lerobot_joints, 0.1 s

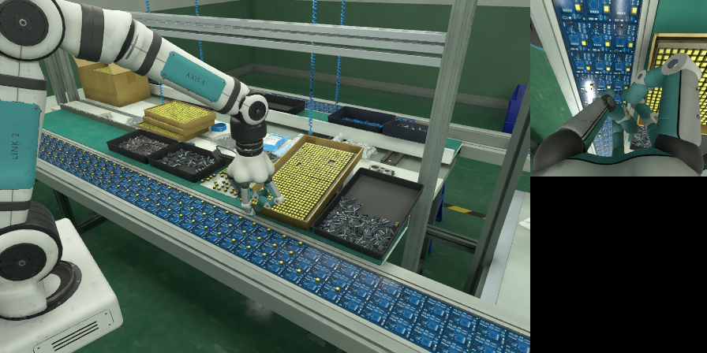R joints 5 10 114 -1 55 32, 517 -41 61, 0 -1 -100, 80 -60 1, 30, tips 0 28 100, 26 -9 109, 8 11 147, -16 21 108, -14 -4 147. Torso joints 471. Base. Camera 77 -656 565, 54 69 -49, 78 -62 -2
{"j1.pos": 5.0, "j2.pos": 10.4, "j3.pos": 114.2, "j4.pos": -0.7, "j5.pos": 55.2, "j6.pos": 32.1, "grip.pos": 19, "thumb_x.pos": 0.0, "thumb_y.pos": 28.0, "thumb_z.pos": 100.0, "index_x.pos": 26.1, "index_y.pos": -8.6, "index_z.pos": 109.0, "middle_x.pos": 8.1, "middle_y.pos": 11.3, "middle_z.pos": 146.8, "ring_x.pos": -16.2, "ring_y.pos": 21.4, "ring_z.pos": 107.8, "little_x.pos": -13.6, "little_y.pos": -4.1, "little_z.pos": 147.1, "t1.pos": 471.1, "forward.pos": 0.0, "left.pos": 0.0, "turn_left.pos": 0.0}

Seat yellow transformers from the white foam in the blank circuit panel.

{"j1.pos": -1.9, "j2.pos": 10.3, "j3.pos": 114.1, "j4.pos": -0.1, "j5.pos": 55.5, "j6.pos": 38.6, "grip.pos": 19, "thumb_x.pos": 0.0, "thumb_y.pos": 28.1, "thumb_z.pos": 99.9, "index_x.pos": 26.0, "index_y.pos": -8.7, "index_z.pos": 109.2, "middle_x.pos": 8.2, "middle_y.pos": 11.3, "middle_z.pos": 146.8, "ring_x.pos": -16.2, "ring_y.pos": 21.5, "ring_z.pos": 107.8, "little_x.pos": -13.7, "little_y.pos": -4.1, "little_z.pos": 147.1, "t1.pos": 471.1, "forward.pos": 0.0, "left.pos": 0.1, "turn_left.pos": 0.0}
